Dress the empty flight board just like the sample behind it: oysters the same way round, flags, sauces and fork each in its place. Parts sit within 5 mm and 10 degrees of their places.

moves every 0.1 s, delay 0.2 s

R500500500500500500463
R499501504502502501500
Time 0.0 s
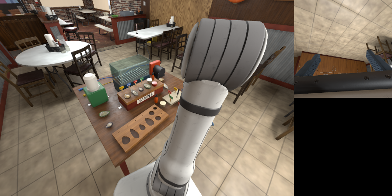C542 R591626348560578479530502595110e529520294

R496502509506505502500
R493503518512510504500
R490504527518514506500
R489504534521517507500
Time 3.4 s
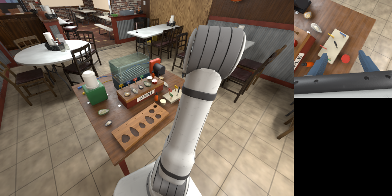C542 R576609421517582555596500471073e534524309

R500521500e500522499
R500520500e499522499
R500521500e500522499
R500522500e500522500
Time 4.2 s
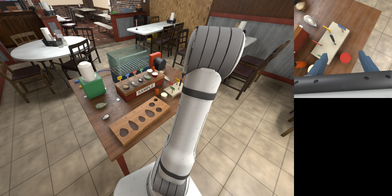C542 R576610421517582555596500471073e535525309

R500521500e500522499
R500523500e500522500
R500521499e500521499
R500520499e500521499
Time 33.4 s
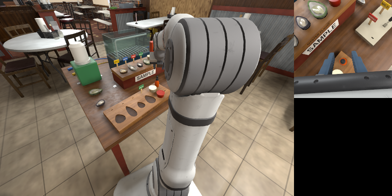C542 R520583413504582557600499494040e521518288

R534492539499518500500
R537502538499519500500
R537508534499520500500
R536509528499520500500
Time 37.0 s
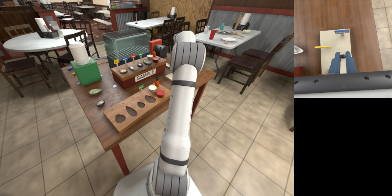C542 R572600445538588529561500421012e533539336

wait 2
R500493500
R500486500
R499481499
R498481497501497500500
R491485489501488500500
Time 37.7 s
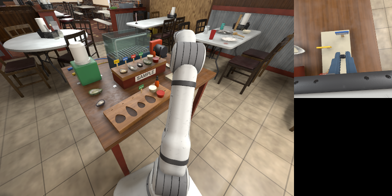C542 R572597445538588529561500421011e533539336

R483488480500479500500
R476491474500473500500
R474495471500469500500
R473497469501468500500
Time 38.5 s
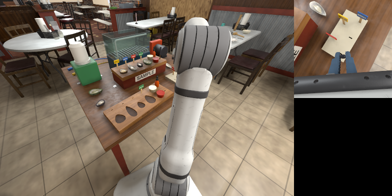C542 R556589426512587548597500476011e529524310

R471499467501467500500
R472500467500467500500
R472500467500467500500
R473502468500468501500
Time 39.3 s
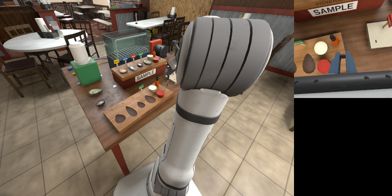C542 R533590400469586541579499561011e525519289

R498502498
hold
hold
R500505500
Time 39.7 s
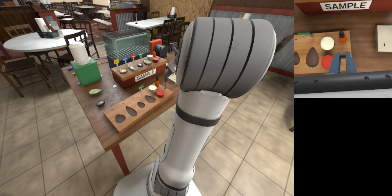C542 R531592397465586538572499569011e525518288

R500509500
R500511500
R500508500
R500508500
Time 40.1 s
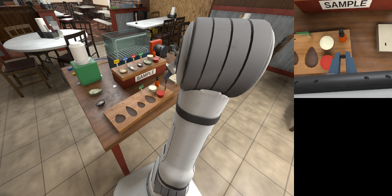C542 R531594397465586538573499569011e525519289

R500509500
R500511500
R500510500
R500506500
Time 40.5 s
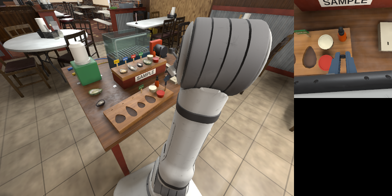C542 R531598397465586538573499569011e526519290

hold
hold
R500502500499500500511
hold
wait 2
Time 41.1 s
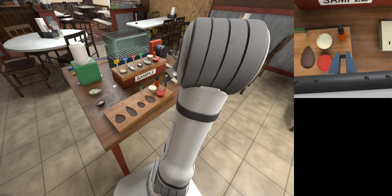C542 R531600397465586538573499569011e526519291

hold
R500499500
R500494500
R500484500
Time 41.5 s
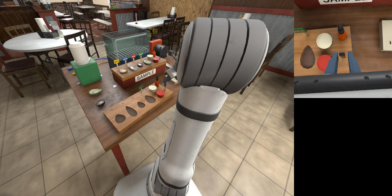C542 R531601397465586537573500569022e526519291

R501472501501501500500
R503461504501503500500
R509457511500508500504
R517459520500515500500
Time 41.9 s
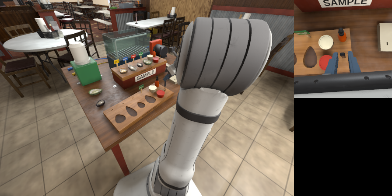C542 R531595397465586538573499568022e525519289

R526471530501523501510
R533485537501529501500
R537500541501532500506
R538509542501534500500
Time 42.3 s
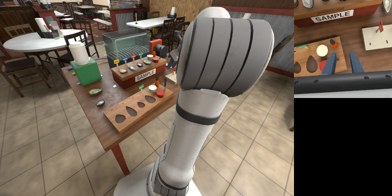C542 R537578405473585545585499552033e526519290

R538514542502535500506
R539517542502535499500
R539519541502534499506
R540519541502534499500
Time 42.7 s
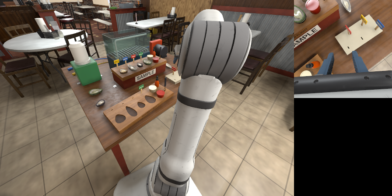C542 R555581424499585553600500501045e530523305

R539518540502534499505
R538519538502533499500
R536519535501532498505
R534520533501530498500
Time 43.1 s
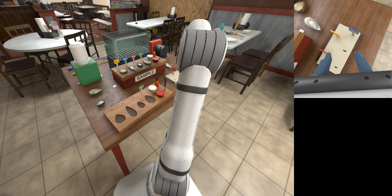C542 R569588438522584550591500459056e533529319

R527519527501525498500
R519517518501517499500
R510511509501509499500
R504505503
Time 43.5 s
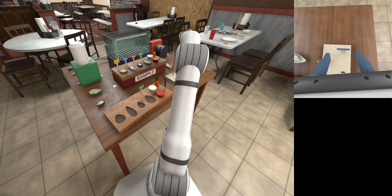C542 R583597453543582536565500424061e537545342

R501501501500501500500
R500500500
hold
hold
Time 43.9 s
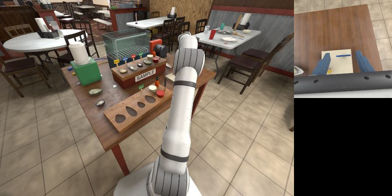C542 R585599455546582534560500420061e537547344

hold
R501506500501500499500
R502512501502500498500
R503517502502499498500
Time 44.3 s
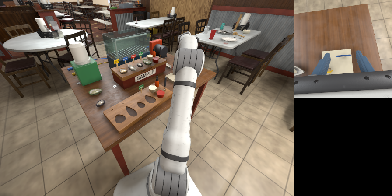C542 R585599455546582535560500420061e537546344

R504517502501499498492
R504515502
R503512502
R502508501
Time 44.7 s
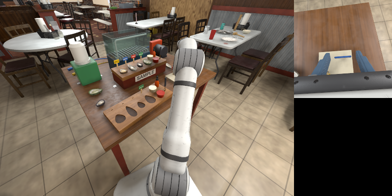C542 R587606455548580536561500421057e537547344

R502505501
hold
hold
hold
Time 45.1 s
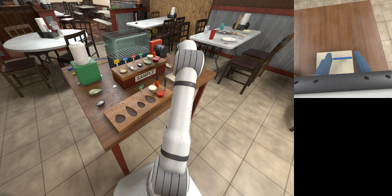C542 R588609456548580537561500421053e538548345

R500499499500500500485
hold
R500500500
hold
hold
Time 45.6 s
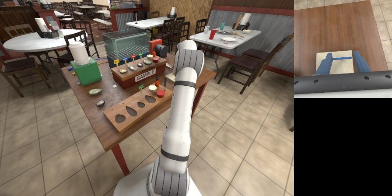C542 R588609456548580537561500421045e538548345

R500500500500500500496
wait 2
R500493500
R500486500
R500479499
R500477499
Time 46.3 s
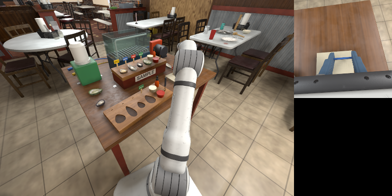C542 R587608456548580536561500421039e538548345

R498468500500499500500
R494460499500498500500
R485455497500494500500
R475457495500490501500
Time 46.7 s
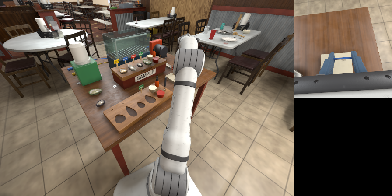C542 R587598456548580537561500421039e538547344

R465467493500486501500
R457479491500483500500
R452492489500481500500
R450499486499480501500
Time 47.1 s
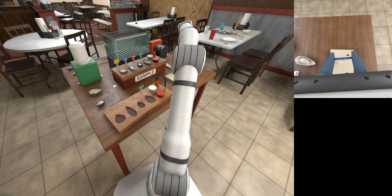C542 R578581454542580543571500430039e534541338

R451503483499479501500
R451503481500480501500
R450503477500480501500
R450504474499480500500
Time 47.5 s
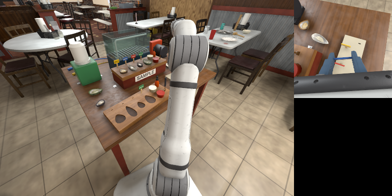C542 R555580447527580553590500456039e527529322

R450504470499480500500
R450503467499480501500
R451503465499481501500
R453503463499481500500
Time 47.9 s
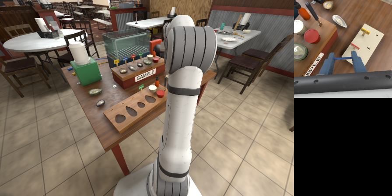C542 R536581438513580558598499480039e523524311

R454503462499481500500
R455502460499482501500
R456502459499483501500
R457502458499483500500
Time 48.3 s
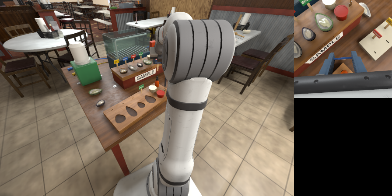C542 R517582423497581559600499507039e521520296

R458503457499483500500
R459503457499484501500
R460502456499484501500
R461502455499484500500
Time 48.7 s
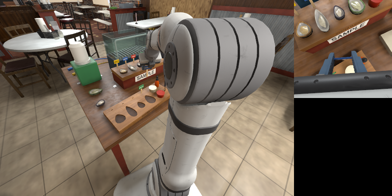C542 R498584405483581556595499531039e520518282

R461503454500485500500
R462504454500485500500
R465509457499486500500
R469516461499487500500
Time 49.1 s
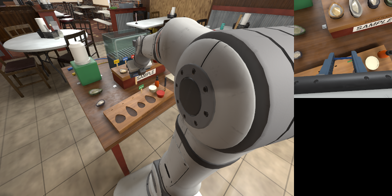C542 R482585386471581550586499551039e523518269

R475526469499490500500
R482532476499493500500
R489531487499496501500
R495524494
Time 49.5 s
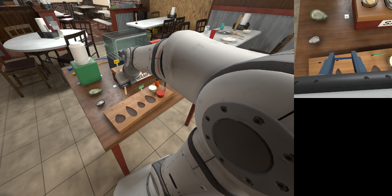C542 R468593369462582544575499567039e527519262

R499513499
hold
hold
hold
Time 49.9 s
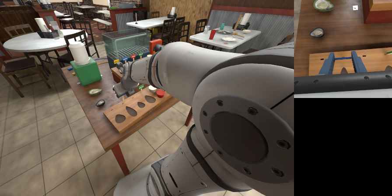C542 R466602366461582542573500568039e526518264

R500500500
hold
R497501500
R494502501
R495502501
R498503501
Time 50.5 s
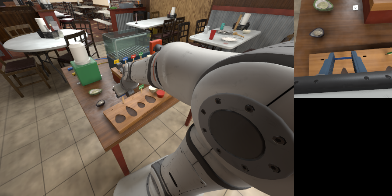C542 R465602367461582542573499568039e526518264

R500504500
R500506500
R500508500
R500510500
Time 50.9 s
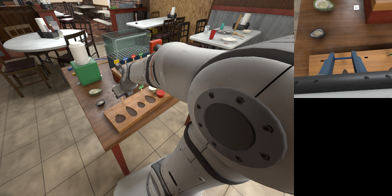C542 R464604367461582542573500568039e526518266

R500514500
R500514500
hold
R500502500
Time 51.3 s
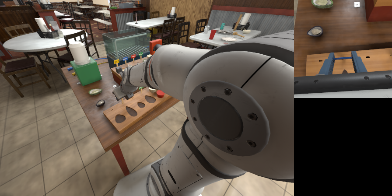C542 R464608367461582542573500568040e525518267

hold
R500500500
R501500499500500500511
hold
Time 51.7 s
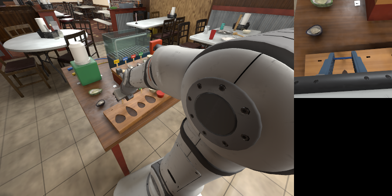C542 R464609367461582542573500568039e525518268

R500500500
hold
R500498500
R500489500
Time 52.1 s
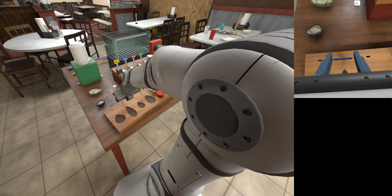C542 R464609367461582542573500568050e525518268

R499479500500499500503
R492467500500498499500
R483463501499498499511
R468476502498495498500
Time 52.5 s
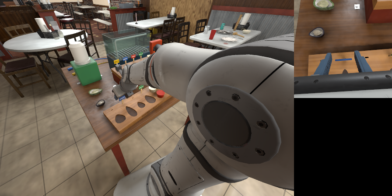C542 R464603367460582542572500569053e525518266

R455496502498493498511
R449514502498492498500
R452523501498492498507
R459530501498493499500
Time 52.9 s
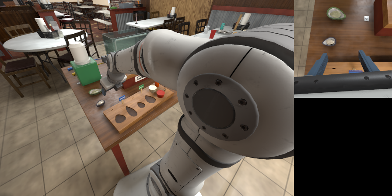C542 R449596367460584537567499574073e524518271

R467532501498494499500
R480529500
R490523500
R497513499
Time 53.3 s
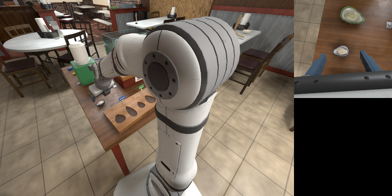C542 R433609368459586531560500580080e512519286

R499504500500499500500
R500500500
hold
hold
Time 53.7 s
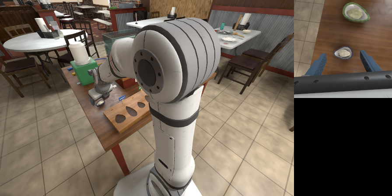C542 R432613368459586530559500581080e510519288

R499504501
R497510502500499500500
R495514503500498500500
R496515503500498500491
R497512502
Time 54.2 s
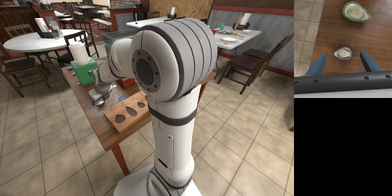C542 R431615368459586530559500581080e509519289

R498510501
R498506501
R499504501500500500485
R500502500
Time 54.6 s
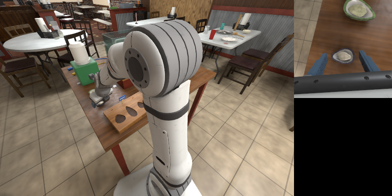C542 R430620369458586529557500582071e506520292

hold
R500500500500500500496
R500499500
R501491500500501500500
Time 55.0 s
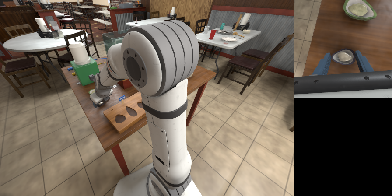C542 R429621369458586529557500582058e506520293

R503481501500503500500
R510470506500511500500
R518466511501521500500
R525470513501528500500
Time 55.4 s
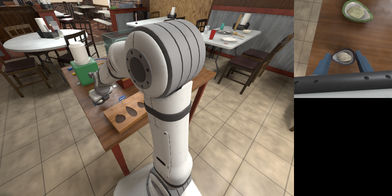C542 R430616370459586531560500580058e507520291

R528477514500531500500
R530483514500533500500
R533485511500534499500
R535485506500533499500
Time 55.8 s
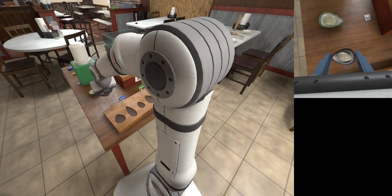C542 R441604375474586544586500550058e513518285

R538485502500533500500
R542485497501534500500
R544485492500534499500
R546486488500533499500
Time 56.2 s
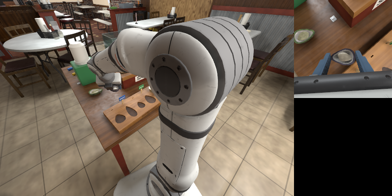C542 R458597377500586552600500499058e517518280

R548487485500533500500
R549491481500533500500
R548498479499532499500
R540514481499527499500
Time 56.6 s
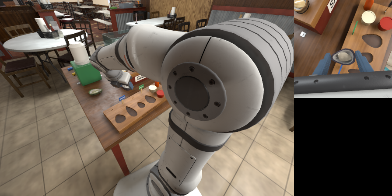C542 R475592372521586548591501459058e520518276

R531528485499520499500
R519537491500513500500
R511538495500507500500
R505533497
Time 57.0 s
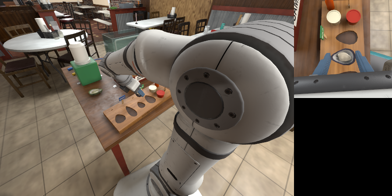C542 R491599366536586537572500430058e522518273

R502524498499501500500
R500512499
hold
R500500500
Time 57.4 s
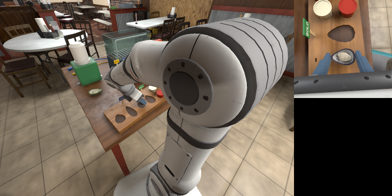C542 R493612365538586535568499427058e519518278

hold
hold
R499503500500499501500
R498507499500499502500
R499509499
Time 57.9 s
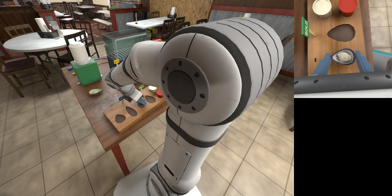C542 R493612365538586535569500427058e519518278

R500509500
R500507501500499500500
R500504500500499500510
R500501499500500500506
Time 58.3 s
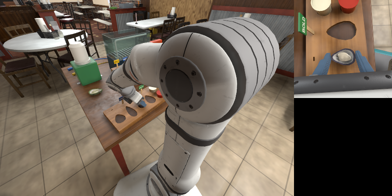C542 R492615364536586535569501428058e518518279

hold
hold
hold
hold
